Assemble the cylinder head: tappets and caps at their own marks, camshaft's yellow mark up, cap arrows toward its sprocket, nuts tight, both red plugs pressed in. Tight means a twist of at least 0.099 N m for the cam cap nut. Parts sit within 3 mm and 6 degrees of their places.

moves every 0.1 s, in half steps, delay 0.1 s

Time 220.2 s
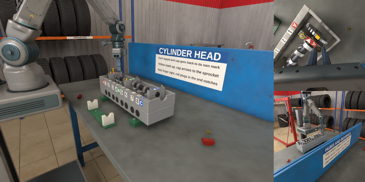C520 R472550476501600500533500595012e422433431

R498504500500624502500
R500504502500624500500
R500504502502624500500
R500504502502624500500
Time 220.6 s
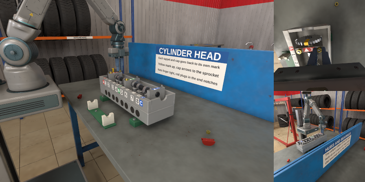C520 R472550475500600500593500536012e418432437

R500504502502624500500
R500504502502626500500
R502504502502626500500
R502504502502624500500
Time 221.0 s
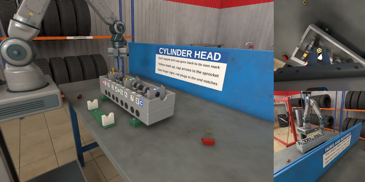C520 R471550475500600499582500443012e415432442

R502504502502624500500
R502504502502624500500
R502504502502626500500
R502504502502626500500
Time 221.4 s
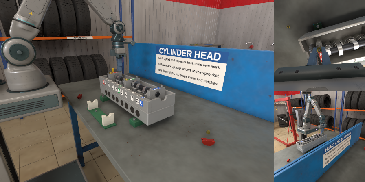C520 R471550476500600499509499400012e413432448

R502504500502624500500
R502504500502624500500
R502506500502626500500e483508535
R502506500502626500500
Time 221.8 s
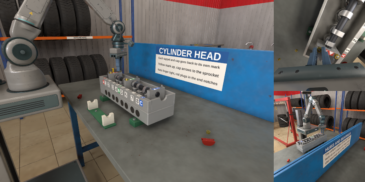C520 R471550476499600500437500422012e410433454

R502506500500624500500
R500506498500624500500
R500506498500626500500
R500506498500626500500
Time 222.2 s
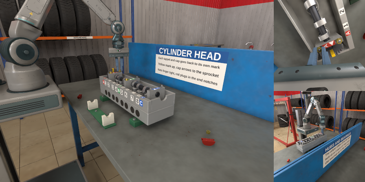C520 R472550476500600500400500498012e406434460

R500506498500616500500
R500506498500576500500
R498506498500532500500
hold
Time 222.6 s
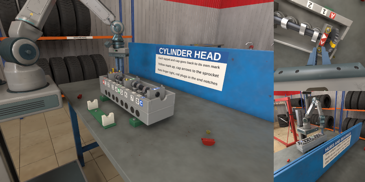C520 R472550476500600500413500550012e404436465

hold
R498506498500502500510
R498506498500502500507
hold
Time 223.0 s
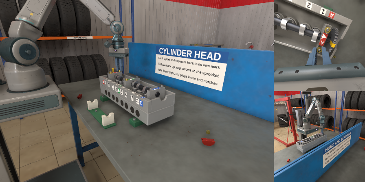C520 R472551475500600500414500550019e404436465

R502500502500502500500
R500494500500476500500
R502490498500428500500
R502488498500394500500
